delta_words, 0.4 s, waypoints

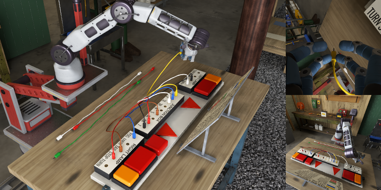R 238 789 1458, -13 68 72, 11 73 -67, 20, tips 18 -18 131, 18 18 131, -18 11 144, -18 -11 144. Base. Camera 1807, 1 60 80, 100 -1 0

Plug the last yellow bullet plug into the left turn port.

R right 52 up 3 near 25 tipnear 18 cw 19 tipleft 15 close 1t500500500i500500500m500482491r500518491 B500500500
